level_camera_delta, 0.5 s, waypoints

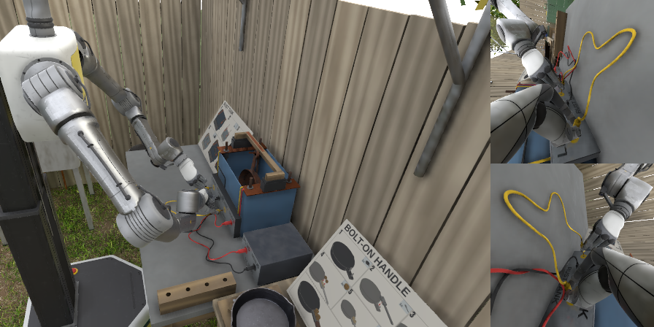R -47 860 1022, 66 71 25, -35 0 94, 1, tips 16 38 135, 17 62 136, 7 49 67, -11 47 60. L -106 859 1170, 66 71 25, -35 0 94, 1, tips 16 -38 135, 17 -62 136, 7 -50 67, -11 -47 59. Base. Camera 918, 5 52 85, 100 -9 0

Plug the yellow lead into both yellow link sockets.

R510500504500499500499t502521493i504479492m500500500r500500500 L510500506500501500499t503479493i503522491m500501501r500500500 B500500500
